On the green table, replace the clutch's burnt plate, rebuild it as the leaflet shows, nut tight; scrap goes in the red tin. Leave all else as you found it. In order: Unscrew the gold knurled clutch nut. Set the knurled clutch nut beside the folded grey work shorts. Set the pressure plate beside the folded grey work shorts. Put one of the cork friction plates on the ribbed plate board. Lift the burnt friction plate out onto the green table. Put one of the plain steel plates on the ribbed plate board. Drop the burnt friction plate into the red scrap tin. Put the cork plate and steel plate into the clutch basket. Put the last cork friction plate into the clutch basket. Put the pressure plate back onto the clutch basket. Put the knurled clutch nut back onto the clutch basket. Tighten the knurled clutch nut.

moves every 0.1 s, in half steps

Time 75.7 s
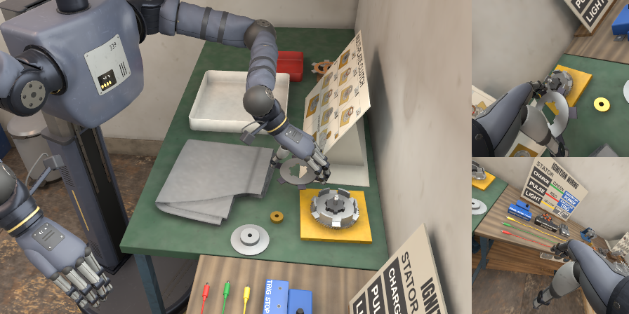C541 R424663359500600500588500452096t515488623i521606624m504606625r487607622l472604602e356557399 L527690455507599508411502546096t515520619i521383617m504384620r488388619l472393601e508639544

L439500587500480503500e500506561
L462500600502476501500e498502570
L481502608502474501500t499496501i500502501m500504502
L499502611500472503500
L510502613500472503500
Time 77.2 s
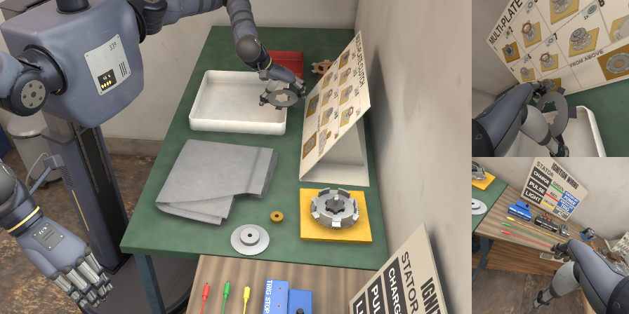C541 R424663359500600500588500452096t515488623i521606624m504606625r487607622l472604602e356557399 L526691541499600509404501473096t515519619i521383617m504384620r488388619l472393600e484629608

L516500612502472501500
L516498612502472501500
L515498609501472498500
L514498611501472498500
L514498611502472501500
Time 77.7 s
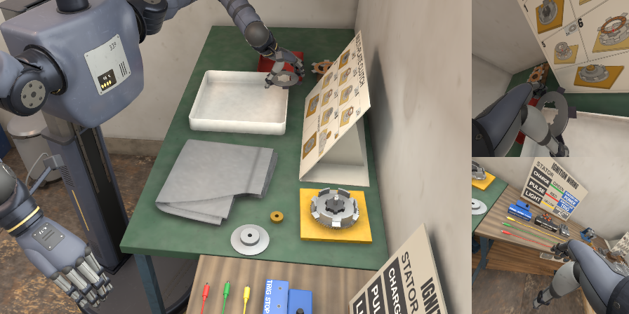C541 R424663359500600500588500452096t515488623i521606624m504606625r487607622l472604602e356557399 L530691571496600509414501449096t515519619i521383617m504384620r488388619l472392600e468620620

L513498612502472501500
L509500611501470498500e454480522
L506500612501470498500e457486519
L504498611501472498500
L500498612501472498500
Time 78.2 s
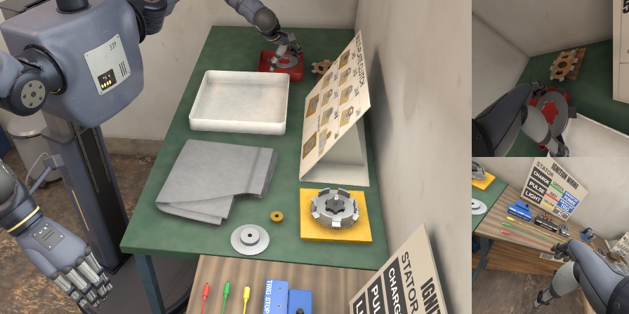C541 R424663359500600500588500452096t515488623i521606624m504606625r487607622l472604602e356557399 L532691601494600508430501428096t515519619i521383617m504384620r488388619l472392600e457614626

L499498611500472500500
L499498611500472500500
L500498612500474500500
L499498614501472498500
L499498611503472500500
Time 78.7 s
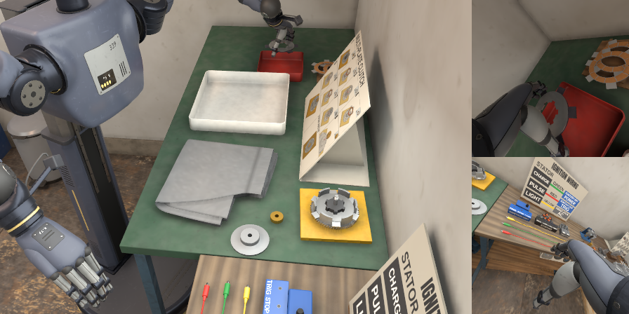C541 R424663359500600500588500452096t515488623i521606624m504606625r487607622l472604602e356557399 L531691631492600506451501413096t515519619i521383617m504384620r488388619l472392600e451611627

L498498603502474501500
L497500564500484500500t498497501i500504502m501504501
L500500523
hold
hold
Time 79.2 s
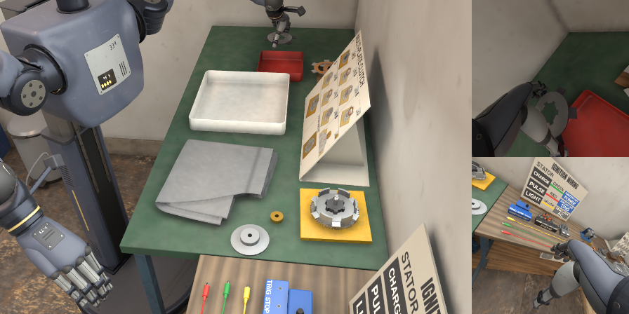C541 R424663359500600500588500452096t515488623i521606624m504606625r487607622l472604602e356557399 L531691645492600505462501408096t514520619i521383617m505384620r488388619l472392600e451611627

hold
L500498500
L500498526500494500500
L498498570500482500500t500497501i500503501m499504501
L497502600500476500500e515514497
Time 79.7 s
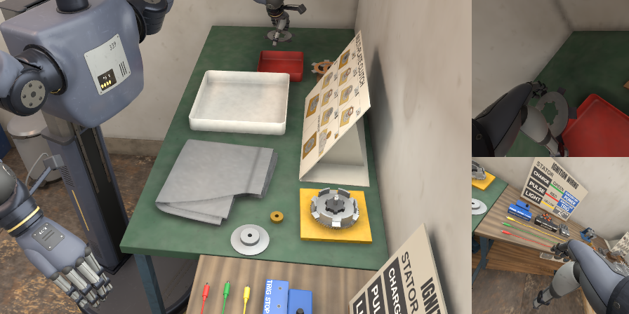C541 R424663359500600500588500452096t515488623i521606624m504606625r487607622l472604602e356557399 L531690652491600504467501405096t514520619i521383617m505384620r488388619l472392600e452611627

L499508604500474500500e525524494
L501522592502476501500e537526489
L500536574502482501500
L499550553503488500500
L500562533503492500500
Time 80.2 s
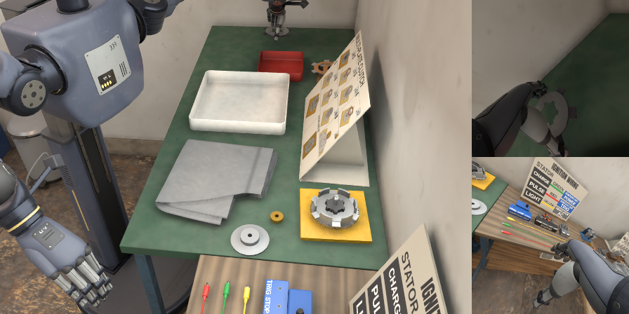C541 R424663359500600500588500452096t515488623i521606624m504606625r487607622l472604602e356557399 L530698674490599502486501401096t515520619i521383617m504384620r488388619l472392600e461617624

L501562518501494498500
L501552508t501497501i499503502
L500538503
L498526499
L497516500t499499500i500502500m500502500l500499500
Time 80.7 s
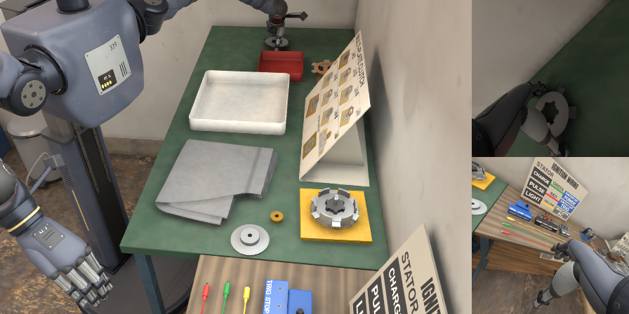C541 R424663359500600500588500452096t515488623i521606624m504606625r487607622l472604602e356557399 L530711677490599502488501401096t516520619i521383617m504384620r488388619l472392600e469622620

Lt499500500i501500500m501500500
Lt499501499i500498498m500498499r500498499l500499499
Lt499503499i500497498m500497498r500497498l500497498
Lt501504498i500496497m500496497r500495497l500496497
Lt500508495i500493494m500493494r500492494l500491493
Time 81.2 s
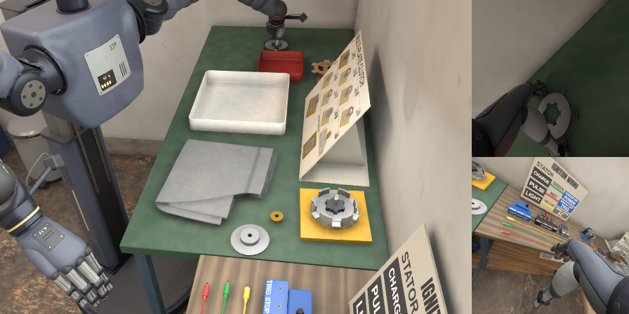C541 R424663359500600500588500452096t515488623i521606624m504606625r487607622l472604602e356557399 L530712677490599503488501401096t515523617i521380615m504381618r487385617l472389598e469623620

Lt499509493i500496497r500492494l500492492
Lt498506495i500499499r500492494l499493494
Lt500501499l499496496
Ll499496496
L500494500
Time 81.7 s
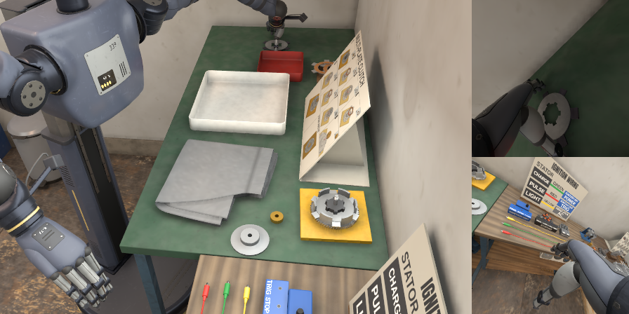C541 R424663359500600500588500452096t515488623i521606624m504606625r487607622l472604602e356557399 L530712677490599503488502401096t515530612i521376612m504375613r487375610l471382591e469623620

L500482500498500496500
L498468499498500493500
L497456500497500488500
L497456500497500488500
L497464500497500490500
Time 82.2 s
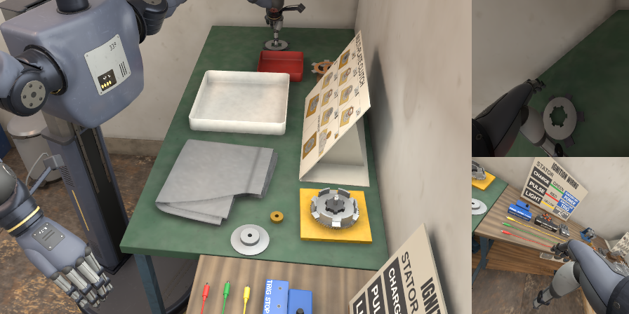C541 R424663359500600500588500452096t515488623i521606624m504606625r487607622l472604602e356557399 L530703677498600501488501401096t515530612i521376612m504375613r487375609l471379589e462618624

L500478500
L500490500
L501498498498500499500
L500500500
hold
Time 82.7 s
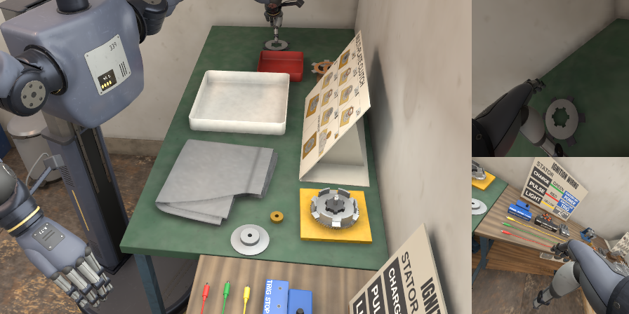C541 R424663359500600500588500452096t515488623i521606624m504606625r487607622l472604602e356557399 L530700677500600500488500401096t515530612i521376612m504375613r487375609l471379589e459616624

Li500501501m500502501
Lt500496503i498505505m500515503r500509504l500502502
Lt502491507i496511509m500556496r500543506l501521514
Lt501486509i495515510m501570476r501576482l505557513
Lt501486508i496514507m502555462r502568459l508575484
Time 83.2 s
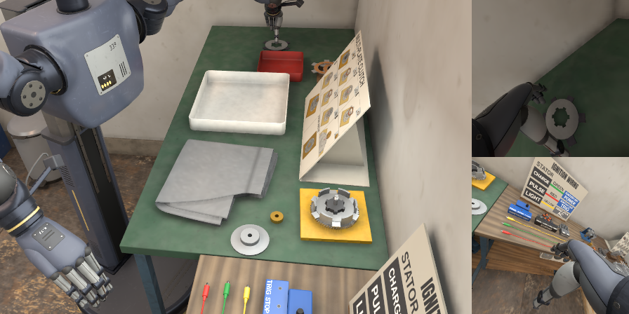C541 R424663359500600500588500452096t515488623i521606624m504606625r487607622l472604602e356557399 L530701677500600500488500401096t516522619i517387621m504431608r490424613l473407604e459616625

Li498508503r500536455l506554457
Lt499495502r501510477l503521461
Lm501502493r501501491l500502481
Lr500499496l500500495
Lm500501496r500499497
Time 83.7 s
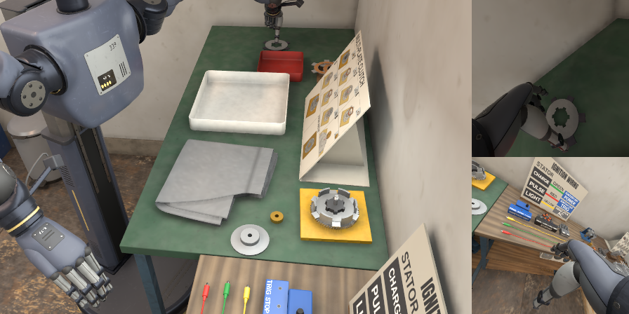C541 R424663359500600500588500452096t515488623i521606624m504606625r487607622l472604602e356557399 L530700677500600500488500401072t515512623i515395624m506456576r490460568l478461561e459616624

hold
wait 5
L502500501500502500500t500496501i500510502
L502500504500506500500t500489501i500518498
L501500506500508500500t500488501i500516496
L502500507500510500500t500489499i500513487
